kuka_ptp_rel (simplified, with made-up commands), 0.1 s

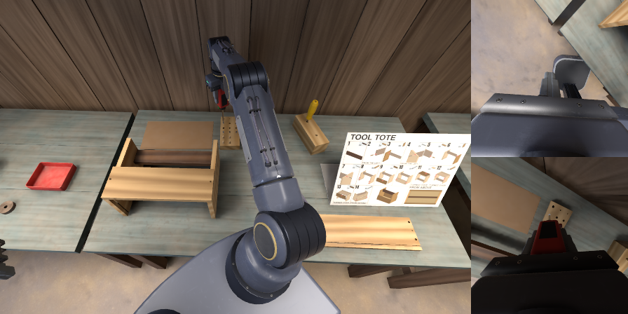R joints 14 63 -21 35 0 73 -15, 642 -443 194, 4 -1 -100, -13 -99 1, 42. L joints 3 12 -10 112 -22 53 0, 387 320 283, 1 0 -100, 0 -100 0, 0. Torso joints 591. Base. Head -38 56. Camera 30 -44 832, 44 -34 -83, -61 -79 0

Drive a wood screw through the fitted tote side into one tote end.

R: PTP_REL {A1 0.03, A2 0.03, A3 0.01, A4 0.32, A5 0.00, A6 -0.36, A7 -0.02}
R: GRIP(31.8)
